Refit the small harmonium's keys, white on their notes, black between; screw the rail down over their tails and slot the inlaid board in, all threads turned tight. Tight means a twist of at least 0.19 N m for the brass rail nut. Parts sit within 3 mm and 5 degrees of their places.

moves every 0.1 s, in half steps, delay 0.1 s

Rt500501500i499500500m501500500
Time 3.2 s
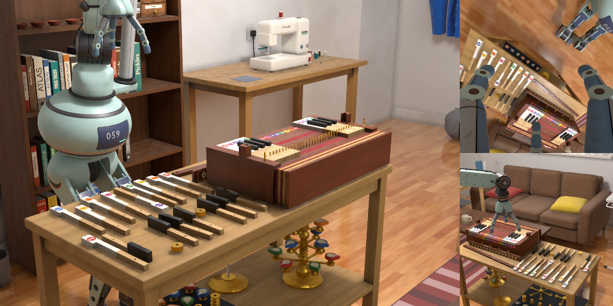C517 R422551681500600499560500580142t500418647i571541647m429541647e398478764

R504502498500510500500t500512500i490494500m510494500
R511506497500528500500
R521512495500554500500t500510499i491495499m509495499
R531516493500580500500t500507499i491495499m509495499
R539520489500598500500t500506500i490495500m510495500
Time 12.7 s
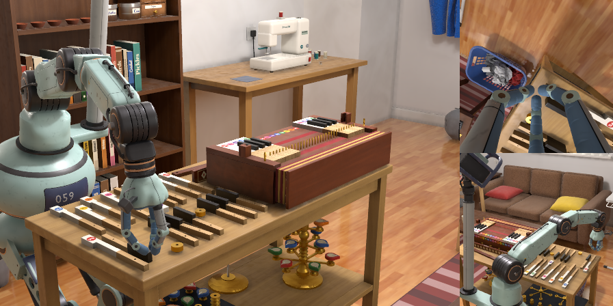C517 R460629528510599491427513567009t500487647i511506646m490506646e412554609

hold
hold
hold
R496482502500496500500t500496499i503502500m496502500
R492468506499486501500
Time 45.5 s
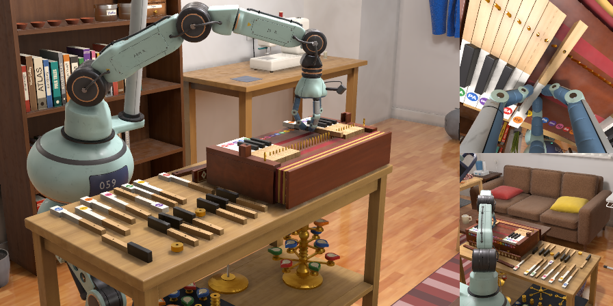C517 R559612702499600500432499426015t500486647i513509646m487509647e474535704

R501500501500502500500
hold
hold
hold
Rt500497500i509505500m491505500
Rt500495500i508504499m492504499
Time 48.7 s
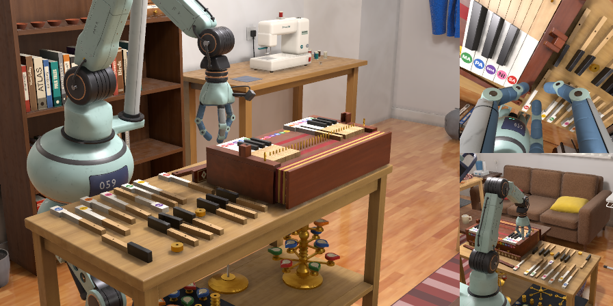C517 R488606646501600500431501427029t500478647i520511646m481512646e427498688

R405514423
R403514419
R405514420
R405514423
R403514422
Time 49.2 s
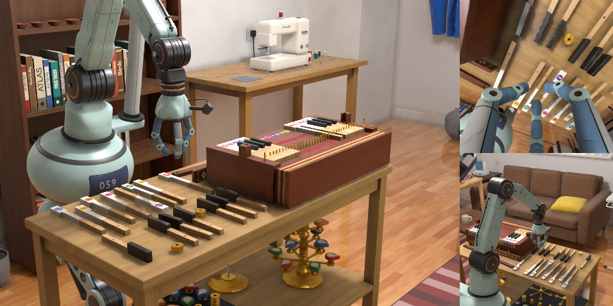C517 R461609625501600500431501427029t500478647i520511646m481512646e420497683

R405514420
R403514419
R405516420
R406526422
R411540426
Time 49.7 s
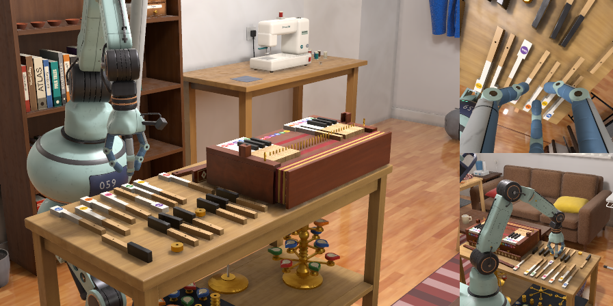C517 R435614604501600500431500427029t500478647i520511646m481512646e415500673

R429562439
R448578456
R470574473
R490554491
R499528499
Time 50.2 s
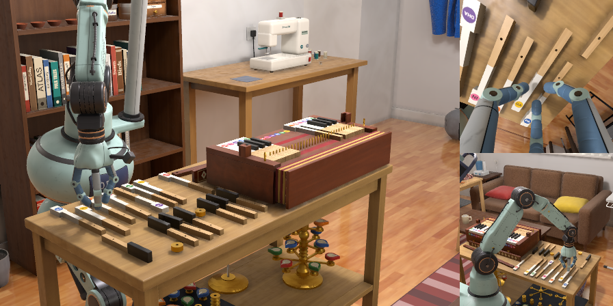C517 R420630591500600500431500427029t500478647i520511646m481512646e413509657

hold
hold
R501500501
hold
hold
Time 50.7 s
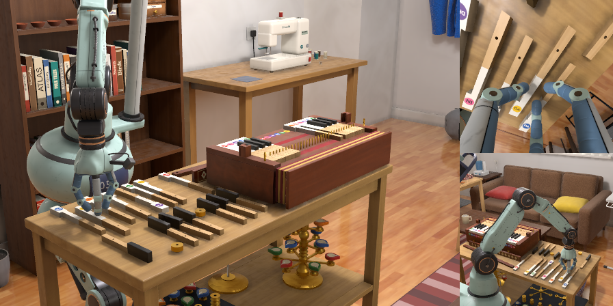C517 R420633592500600499431499427029t500478647i520511646m481512646e413511655

R500512500501500499500
R499524501501502499500
R497530500
R500528500
R500518500
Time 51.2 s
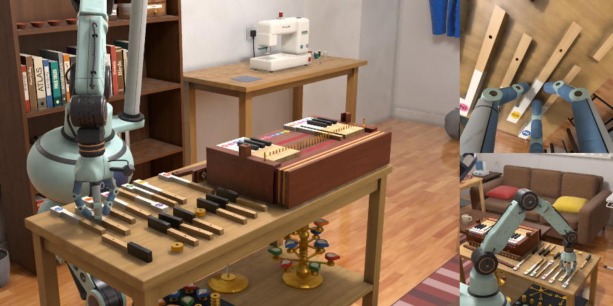C517 R419638592500600500431500428029t500478647i520511646m481512646e413513653

hold
hold
hold
Rt500511500i494497500m506496500
hold
hold
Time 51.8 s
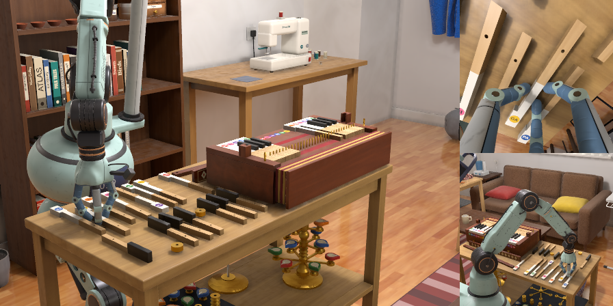C517 R419639592500600500431500428023t500482647i518510647m483510647e413514652

Rt500510498i493495500m505495499
Rt500514496i491492499m507493498
Rt500517493i491490498m509490497
Rt500520490i491487495m510488495
Rt500521487i494486493m510485493
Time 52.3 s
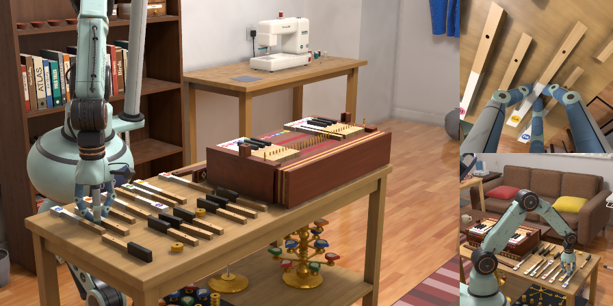C517 R420639592500600500431500428016t500485649i513510649m486510648e413514652

Rt500522486i499486495m508484493
hold
hold
hold
R500484500
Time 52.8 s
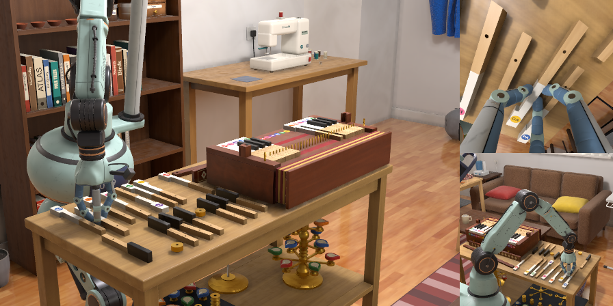C517 R419639592500600500431500428016t500486647i513510648m487510648e413514652

R501462501
R504432504t500504499i500497498m499497498
R510408509t500506498i500495497m498495497
R530398524t500509497i501493497m497493497
R549400538t500513494i500491496m498490496
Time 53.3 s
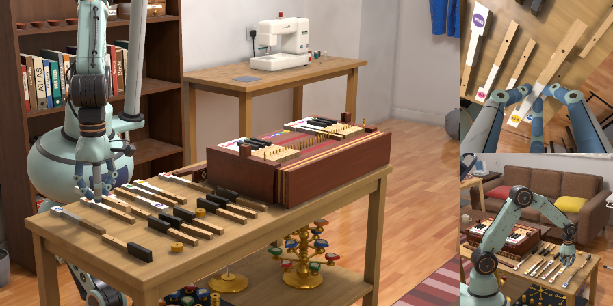C517 R423620594501600499431500428017t500484648i513510646m486510646e413505663

R567416554t500517492i500489496m499488497
R579434565t500520490i500487497m500487498
R589450571
R596466575
R598480577
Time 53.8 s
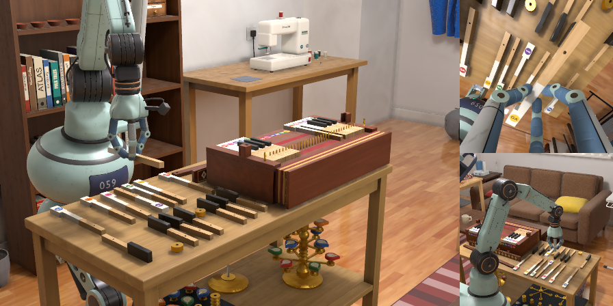C517 R442603609500600499431500428017t500485648i513510646m486509646e414497678

R599488578
R597494578
R598496579
R598498579501498499500
R601498579
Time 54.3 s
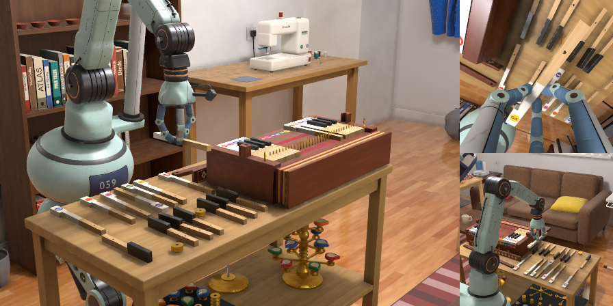C517 R469600631500600499431500428017t500485648i513510646m486509646e418495687

R601498579
R601498579
R599498578
R599498578
R599496578
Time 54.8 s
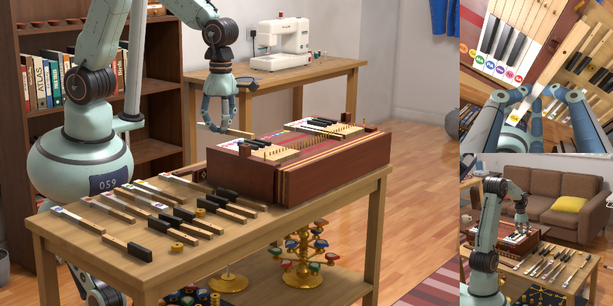C517 R496599652500600500431500427017t500485648i513510646m486509646e426497689

R599496578
R599498578
R599498578
R598498579
R598498579
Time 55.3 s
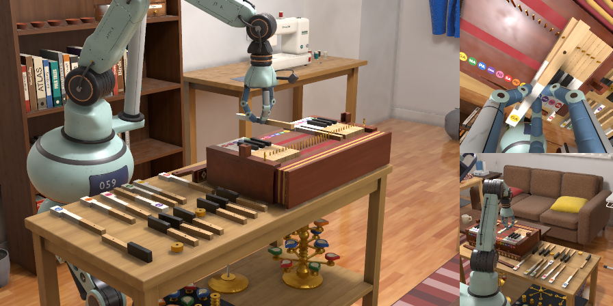C517 R523598673500600500431500427017t500485648i513510646m486509646e442505692

R598496577
R598498577
R591512573
R580526566
R552536541
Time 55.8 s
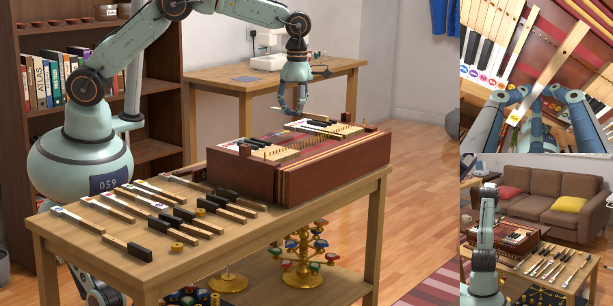C517 R549599693500600500431500427017t500485648i513510646m486509646e462520699

R524540516
R506524503
R501508501
hold
hold
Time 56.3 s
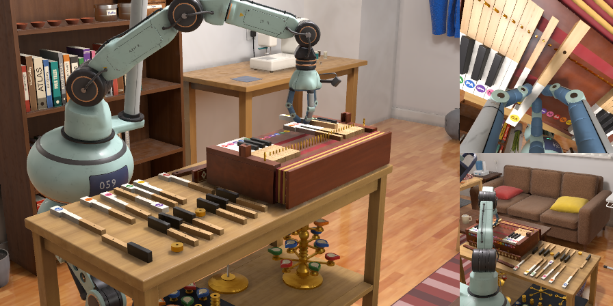C517 R554606697501600500431501427017t500485648i513510646m486509646e469528701

R497504497504496498500
R498506496510496495500
R498506496511496494500
R498508496511496494500
R500510497508496497500
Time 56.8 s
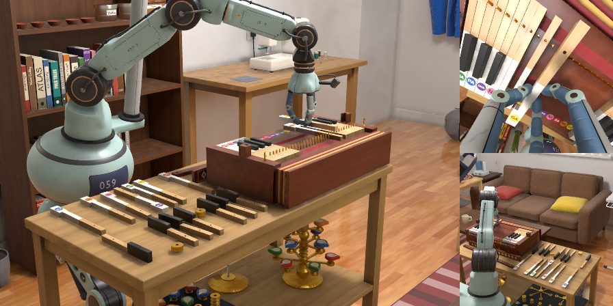C517 R554607697504600507434508425017t500485648i513510646m486509646e467526700

R500512500
R500514500
R500512500
R500512500
R500512500
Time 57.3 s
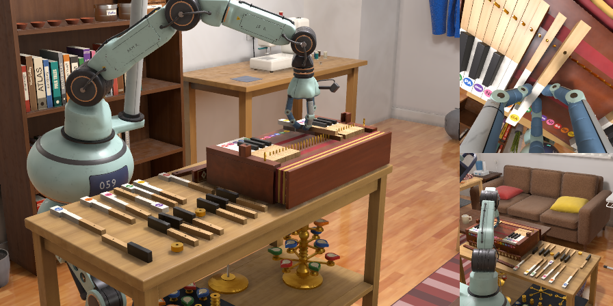C517 R554611697505599509435510425017t500485648i513510646m486509647e467527698

R500510500
R500506500
R500504500500502500500
R501502501500504500500
hold
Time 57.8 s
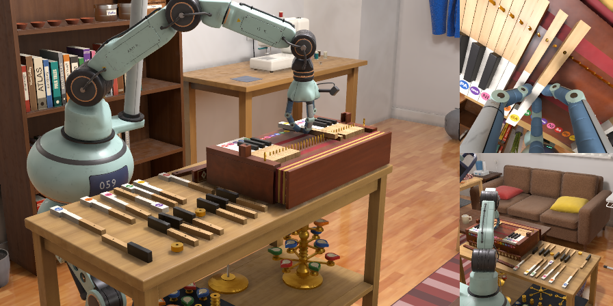C517 R554612697505599509434510426017t500485648i513510646m486509647e468527698

R501500501500502500500
hold
hold
Rt500493500i509505500m491505500
Rt500488499i508504498m492504498
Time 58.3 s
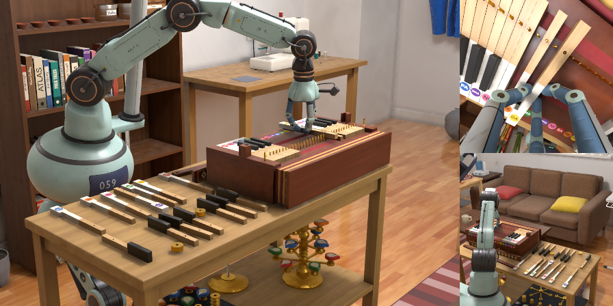C517 R555613697505599509433510426017t500484648i513510646m485509647e468528698

Rt500489498i508504498m492504498
Rt500494499i507504500m493504500
Rt500503500i503501502m497502501
Rt500507500m500500501
Rt500508500m501499501
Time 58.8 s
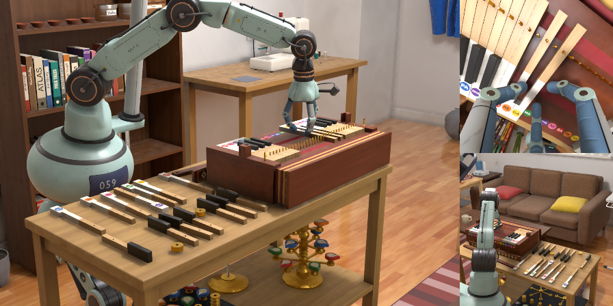C517 R555612697505599509433510426038t500476647i524515646m475514646e468528698

Ri499499501m501499501
hold
Rt500501500
Ri500499500
hold
R500496500t500497500i495497500m504497500
R499478499i495497500
